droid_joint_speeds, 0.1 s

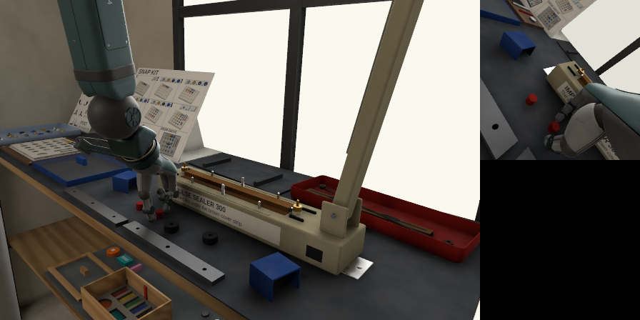R joints 74 43 127 -27 0, 204 -446 16, 0 0 -100, 27 -96 0, 16, tips 15 25 124, 15 68 125, 6 43 74. Torso joints 700. Base. Camera -323 -80 310, 63 -72 -28, -75 -66 3

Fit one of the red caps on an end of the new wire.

[0.00, 0.00, 0.00, 0.00, 0.00, 0.84, 0.000, 0.000, 0.000, 0.001, -0.013, 0.000, 0.000, 0.000, 0.000, 0.000, 0.000, 0.000, 0.00]
